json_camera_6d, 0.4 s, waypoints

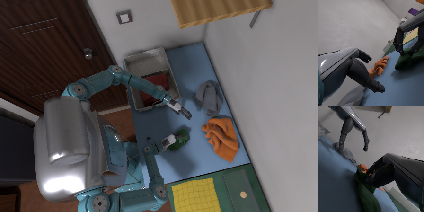R 128 196 1206, 71 -4 70, 57 -55 -61, 10, tips 15 33 124, 22 57 126, 4 60 126. L 156 61 1212, 58 62 54, -57 -17 81, 90, tips 15 6 124, 21 -99 126, 4 -99 125. Base. Camera 2044, -7 -37 -93
{"right": {"position": [0.128, 0.196, 1.206], "rotation": [-0.415, -0.832, 0.368, 0.568, -0.553, -0.610], "gripper": 0.010, "thumb": [0.015, 0.033, 0.124], "index": [0.022, 0.057, 0.126], "middle": [0.004, 0.060, 0.126]}, "left": {"position": [0.156, 0.061, 1.212], "rotation": [-0.587, 0.769, -0.252, -0.568, -0.169, 0.806], "gripper": 0.090, "thumb": [0.015, 0.006, 0.124], "index": [0.021, -0.099, 0.126], "middle": [0.004, -0.099, 0.125]}, "base": [0.000, 0.000, 0.000]}

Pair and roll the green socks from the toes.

{"right": {"position": [0.128, 0.196, 1.203], "rotation": [-0.414, -0.835, 0.363, 0.591, -0.550, -0.590], "gripper": 0.030, "thumb": [0.016, 0.024, 0.124], "index": [0.021, 0.069, 0.125], "middle": [0.004, 0.069, 0.125]}, "left": {"position": [0.156, 0.061, 1.212], "rotation": [-0.587, 0.769, -0.252, -0.568, -0.169, 0.806], "gripper": 0.090, "thumb": [0.015, 0.006, 0.124], "index": [0.021, -0.100, 0.125], "middle": [0.004, -0.099, 0.125]}, "base": [0.000, 0.000, 0.000]}
